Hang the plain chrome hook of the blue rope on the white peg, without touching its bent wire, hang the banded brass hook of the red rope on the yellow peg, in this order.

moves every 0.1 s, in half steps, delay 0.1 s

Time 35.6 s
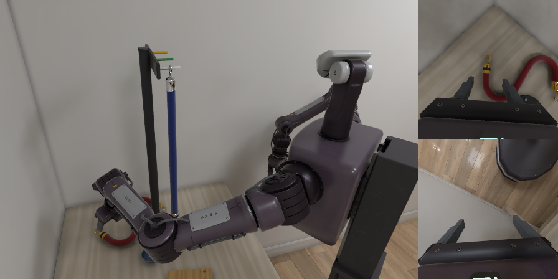C528 R587709539500600500437500422110e645592535 L410700446465591523556500583065e477631368

hold
hold
hold
L496512500
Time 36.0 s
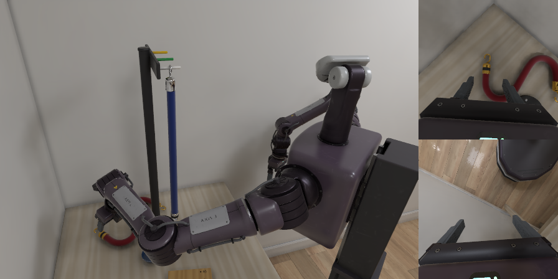C528 R587710539500600500437500422110e645592535 L410700446465591523556500583065e477632368

R500498500 L488524501
L482540505500498500500
L477550508
L479552509
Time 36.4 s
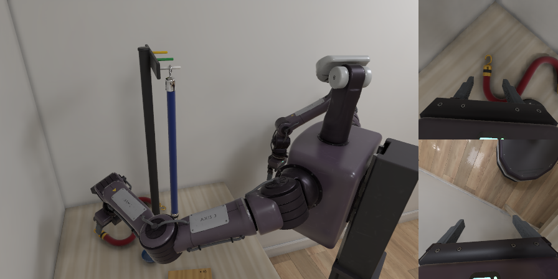C528 R587709539500600500437500422110e645592535 L407705447465591523555500583065e477633371

L481548509
L485540507
L489530507
L492524505
